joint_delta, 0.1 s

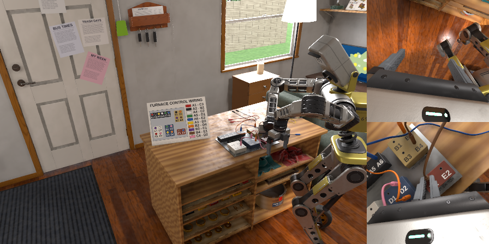R joints 89 12 -120 98 -103 95 -11, 392 -140 61, 10 -57 -81, -98 -18 0, 11. L joints -50 137 40 130 -79 58 -154, 330 191 170, 0 0 -100, -72 -70 0, 110. Torso joints 361. Base. Camera 426 1515 990, 28 -85 -45, -96 -28 -5

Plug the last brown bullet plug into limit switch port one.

R484497492485489484496489 L499501501497502500498500 B500500500
